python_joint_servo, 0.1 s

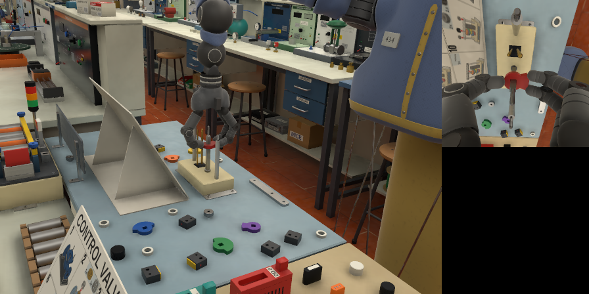R joints 110 39 -120 118 -68 5 -13, 663 -203 119, 0 0 -100, -100 1 0, 38, tips 0 -31 158, 15 30 160, -15 30 160. Torso joints 692. Base. Camera 1208 800 567, -47 -80 -37, -87 49 3
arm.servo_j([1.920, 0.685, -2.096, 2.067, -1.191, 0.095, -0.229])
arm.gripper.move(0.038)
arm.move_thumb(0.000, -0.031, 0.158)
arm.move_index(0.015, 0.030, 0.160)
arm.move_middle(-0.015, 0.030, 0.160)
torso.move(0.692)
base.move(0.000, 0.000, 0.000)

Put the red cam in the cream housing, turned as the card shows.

arm.servo_j([1.891, 0.677, -2.119, 2.058, -1.160, 0.059, -0.233])
arm.gripper.move(0.024)
arm.move_thumb(0.000, -0.023, 0.155)
arm.move_index(0.015, 0.024, 0.158)
arm.move_middle(-0.015, 0.025, 0.157)
